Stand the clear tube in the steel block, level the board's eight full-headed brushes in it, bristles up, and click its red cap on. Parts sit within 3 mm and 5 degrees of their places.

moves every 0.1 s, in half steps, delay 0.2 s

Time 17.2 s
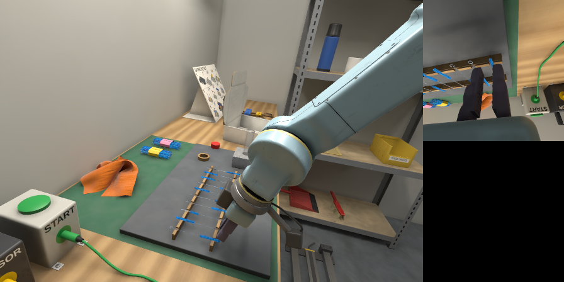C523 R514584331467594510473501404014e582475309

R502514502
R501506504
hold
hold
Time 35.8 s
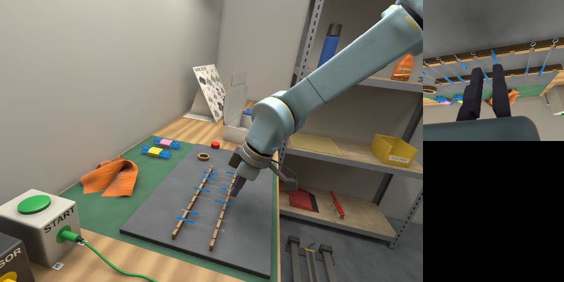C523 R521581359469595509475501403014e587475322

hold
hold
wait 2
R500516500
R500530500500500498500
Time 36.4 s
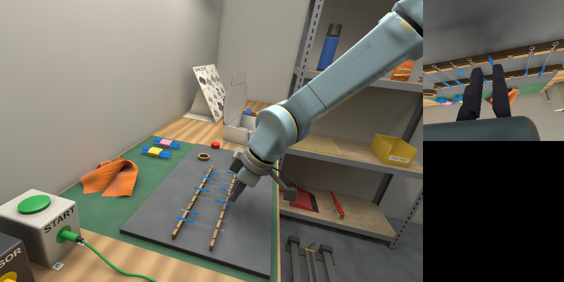C523 R521581359467594509474500403014e587475323

R500530500
R500522500498500500495
R501512504
R501508504500500500500
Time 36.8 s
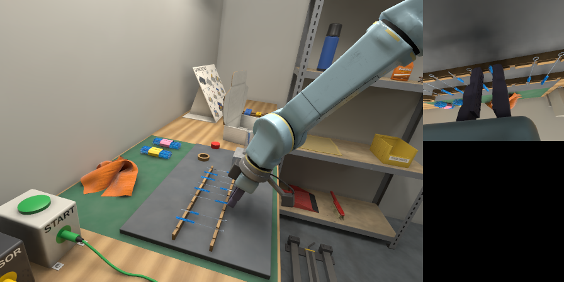C523 R521587359468594509474500403014e584477326

hold
hold
hold
R500500502500500500492
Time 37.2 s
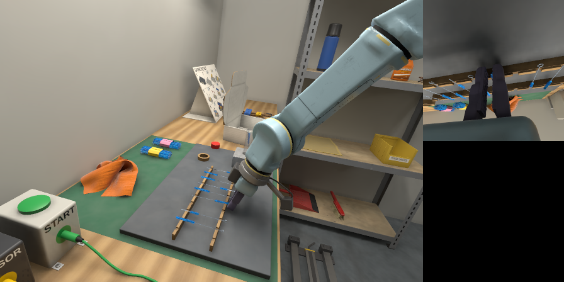C523 R521588359468594509474500403008e583477327

hold
R500500500
hold
hold
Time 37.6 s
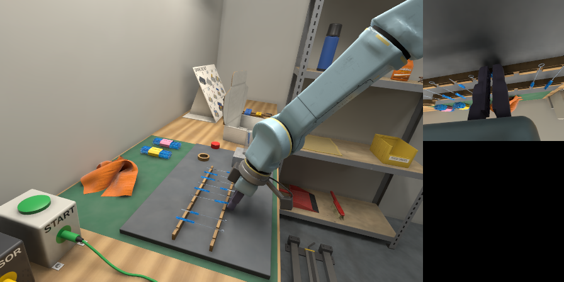C523 R521588360468594509474500403004e583477327

hold
R500488500501498496500
R501466504501496492500
R503448509503494484500
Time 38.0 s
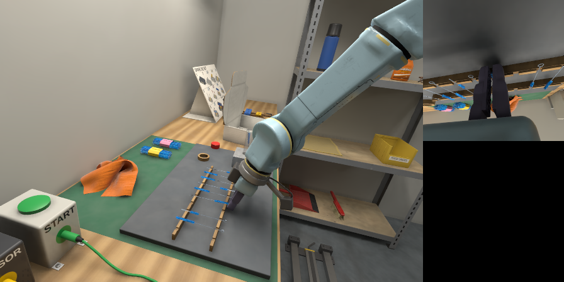C523 R521587360469595509475500403004e583477326

R505440517502490474500
R506438525504486466500
R509438534506486464500
R510440540506488466500
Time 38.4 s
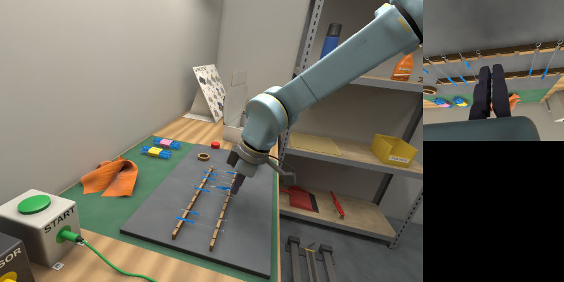C523 R522575363485598509483506402004e585476321

R511442544504488466500
R510444550504486466500
R511444555504486466500
R513448559504486466500
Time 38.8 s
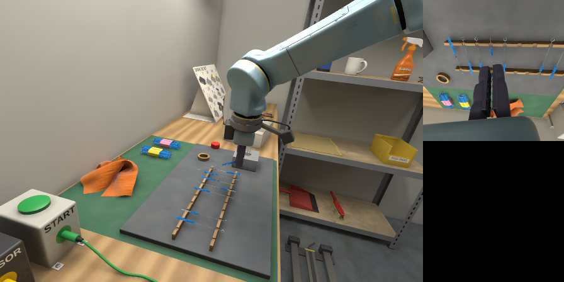C523 R524561373509599513495513401004e581477323

R512452561504486466500
R512456563504488466500
R514456565504488464500
R513458567504486464500
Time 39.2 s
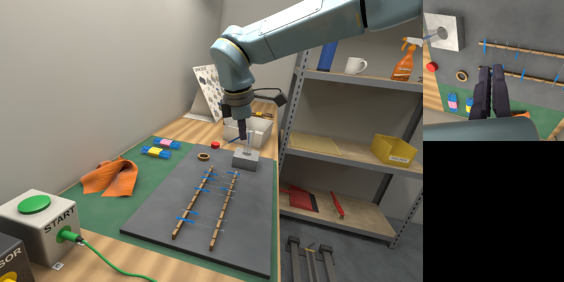C523 R527550386532593518509515402004e573482328

R513462567506486466500
R514466565506486466500
R512466563504486466500
R512470563504486466500
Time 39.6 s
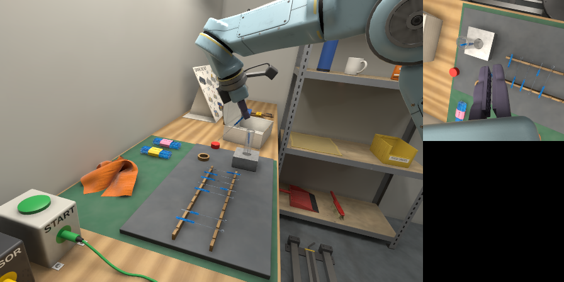C523 R530541401553581525523515404004e563489334

R512472561504486466500
R511476557504486466500
R510480552506486466500
R509482546506486466500
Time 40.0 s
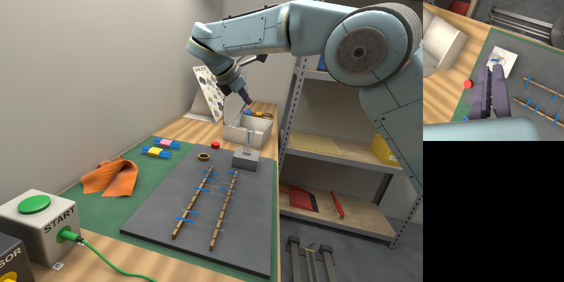C523 R532535414569564533536510407004e555497339

R508486540504486466500
R507488534505486468500
R505494529505488470500
R505496519504492478500
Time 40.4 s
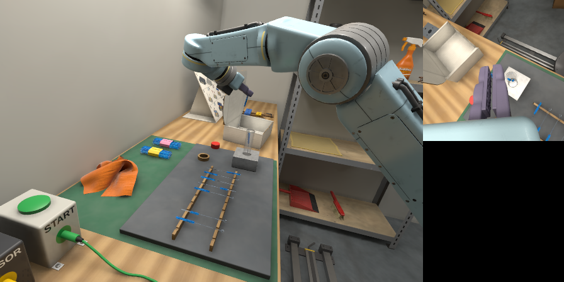C523 R534532424578544543547502412004e549503341

hold
hold
hold
hold
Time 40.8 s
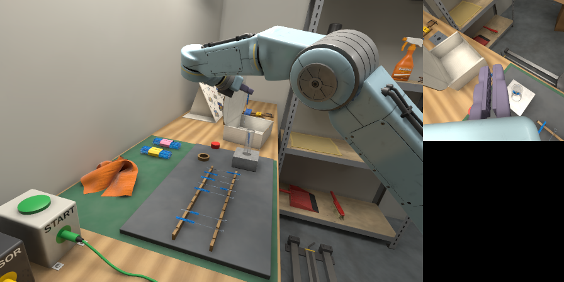C523 R535531426581536547551499414004e548505341

R518500479
R533502461
R528504464
R513512482498500500500
R505516493
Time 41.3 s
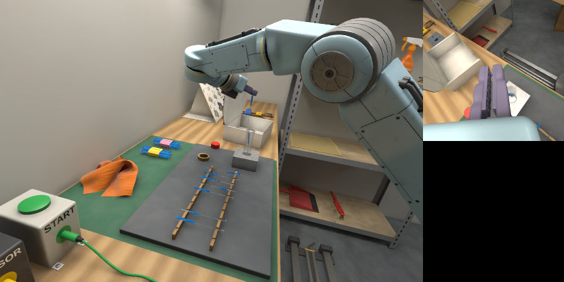C523 R539531421580536547551499414004e552498336

R502520498
R500534500
R498544500
R498562500
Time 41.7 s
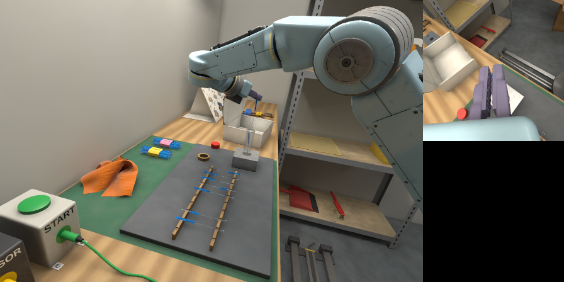C523 R540535419581536547551499414004e552498336

R500576502500500500508
R500576500
R500564500
R500538500498500500500
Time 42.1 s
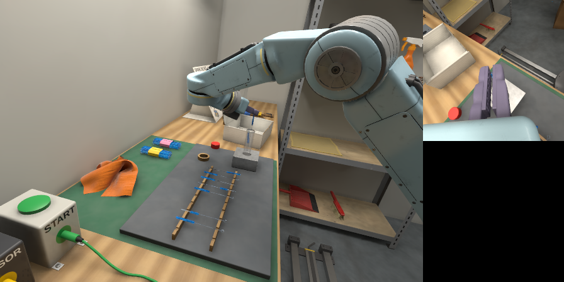C523 R540548419581536547551498414004e550501337

R500516500498500500510
R500504500500500500508
hold
hold
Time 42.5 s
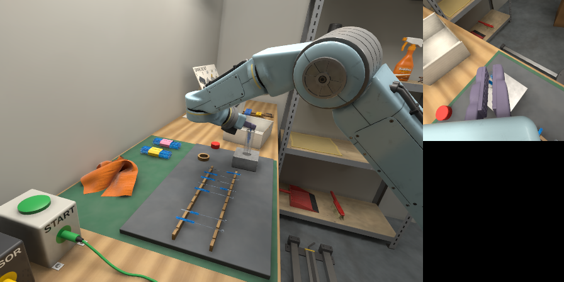C523 R540557419581536547551498414016e548504339

hold
hold
R499494496500504512500
R497488491498508524500
R496488487499510532500
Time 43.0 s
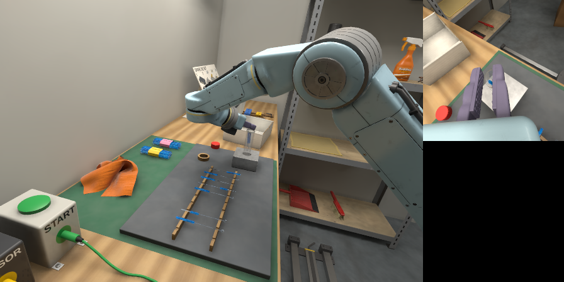C523 R540557419581537546550498414014e548503339

R494494485498512534500
R495496483496514536500
R493500481496512536500
R493504481498512534500
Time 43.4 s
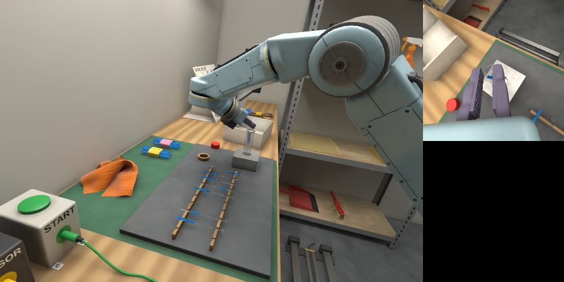C523 R539555416573556539542508410014e555497340

R492506476498514536500
R492510476498514536500
R492512474498512536500
R492518474496512536500
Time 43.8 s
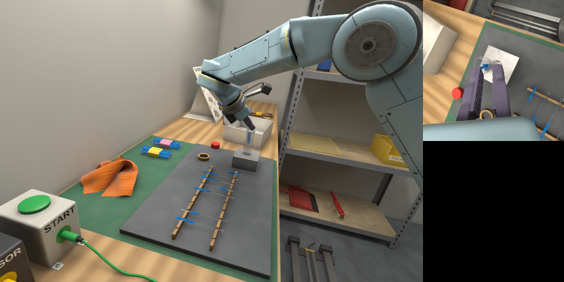C523 R537556412558575531529516406014e563492339

R492518474496512536500
R490520474498512536500
R490522474498512536500
R490526476498512536500
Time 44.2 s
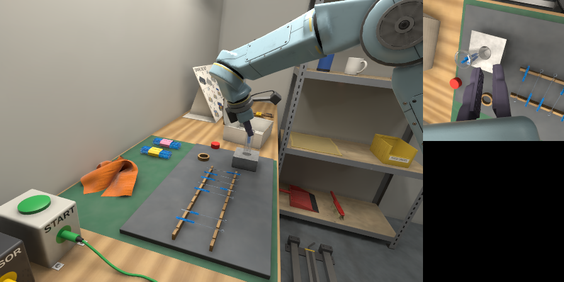C523 R535560406538589525515520403014e571486338

R490528476498512536500
R492530476496514536500
R491530478496512536500
R493532481498512536500
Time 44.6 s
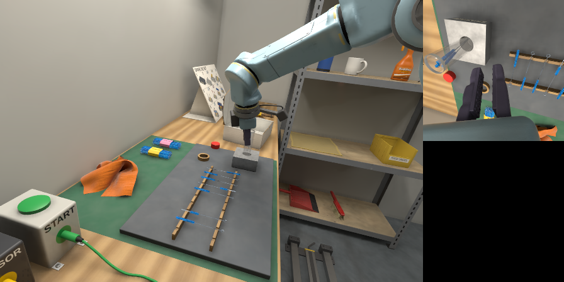C523 R533565401518596521502521402014e577483336

R493534483498512536500
R494536487498512536500
R494538487498512536500
R496540489497510532500
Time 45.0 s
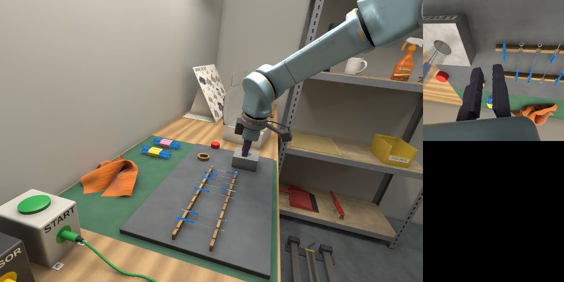C523 R531573396490598518485517403014e585479336

R495538493498508524500
R498522498500506512500
hold
R500500500
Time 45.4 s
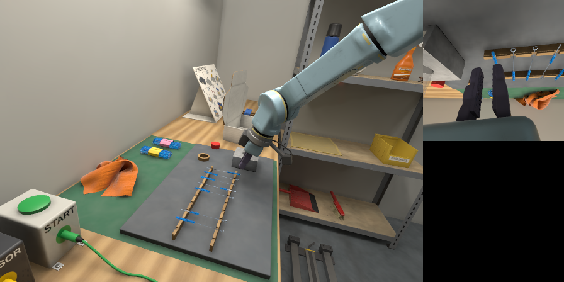C523 R531581394471594518475511404014e588479339

hold
R500504500
R500516500500498502500
R500530500
R500530500498500502500
